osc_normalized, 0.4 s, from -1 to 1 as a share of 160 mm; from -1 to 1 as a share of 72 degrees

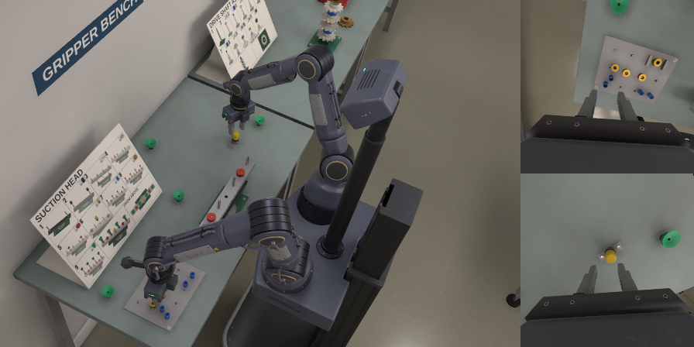R 455 -284 87, -1 0 -100, -45 -89 0, 38. L 335 427 132, 0 0 -100, 18 -98 0, 37. Base. Camera -67 1016 1571, 19 -60 -77, -90 -43 12

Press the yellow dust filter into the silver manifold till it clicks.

[0.038, -0.055, -0.070, 0.005, 0.001, 0.111, 0.31, 0.000, 0.000, 0.000, 0.000, 0.000, 0.000, 0.32, 0.000, 0.000, 0.000]
